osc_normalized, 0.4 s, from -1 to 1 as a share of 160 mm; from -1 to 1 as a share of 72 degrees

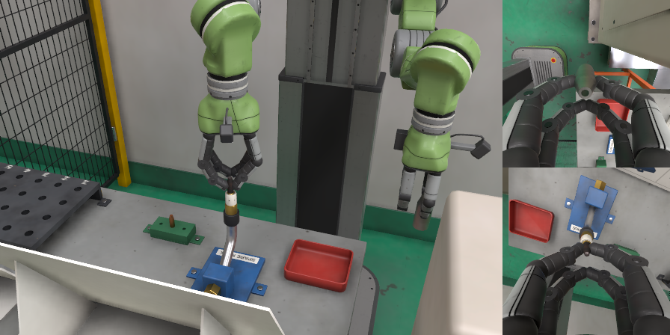R 534 -46 188, 0 0 -100, 35 -94 0, 3, tips 19 -8 146, 18 10 145, -18 4 145, -18 -4 145. L 429 247 126, 0 0 -100, 100 0 0, 19, tips 18 16 145, 18 -19 145, -18 -4 145, -18 5 145. Base. Camera 1146 204 627, -80 -28 -54, -33 95 -1

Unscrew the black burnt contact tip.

[-0.002, 0.019, 0.002, -0.002, -0.004, -0.131, 0.90, 0.005, -0.199, 0.123, -0.006, 0.263, 0.179, 0.000, 0.250, 0.193, 0.000, -0.250, 0.193, 0.000, 0.000, 0.000, 0.000, 0.000, 0.000, 0.94, 0.000, 0.000, 0.000, 0.000, 0.000, 0.000, 0.000, 0.000, 0.000, 0.000, 0.000, 0.000, 0.000, 0.000, 0.000]
